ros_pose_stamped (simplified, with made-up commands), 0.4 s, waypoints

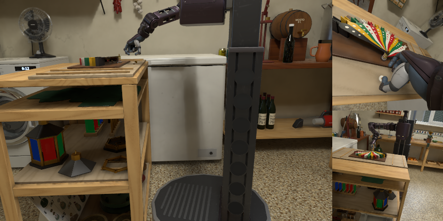R 435 -257 888, 3 17 -98, 99 -15 0, 19, tips 14 18 90, 14 61 91, 5 37 62, -8 34 55, -18 33 50. Base. Camera -64 953 944, 25 -93 -27, -97 -25 -2
pose: {position: {x: 0.4346, y: -0.2567, z: 0.8876}, orientation: {x: -0.756, y: -0.648, z: -0.068, w: 0.057}}
gripper: {position: 0.0186}
thumb: {thumb_x: 0.0135, thumb_y: 0.0177, thumb_z: 0.0905}
index: {index_x: 0.0140, index_y: 0.0612, index_z: 0.0911}
middle: {middle_x: 0.0050, middle_y: 0.0366, middle_z: 0.0620}
ring: {ring_x: -0.0084, ring_y: 0.0336, ring_z: 0.0551}
little: {little_x: -0.0182, little_y: 0.0326, little_z: 0.0500}
base: {forward: 0.0000, left: 0.0000, turn_left: 0.000}

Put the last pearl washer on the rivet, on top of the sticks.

pose: {position: {x: 0.4314, y: -0.2614, z: 0.8702}, orientation: {x: -0.757, y: -0.648, z: -0.064, w: 0.057}}
gripper: {position: 0.0185}
thumb: {thumb_x: 0.0136, thumb_y: 0.0177, thumb_z: 0.0905}
index: {index_x: 0.0140, index_y: 0.0615, index_z: 0.0911}
middle: {middle_x: 0.0050, middle_y: 0.0366, middle_z: 0.0622}
ring: {ring_x: -0.0085, ring_y: 0.0336, ring_z: 0.0553}
little: {little_x: -0.0181, little_y: 0.0327, little_z: 0.0502}
base: {forward: 0.0000, left: -0.0001, turn_left: 0.000}
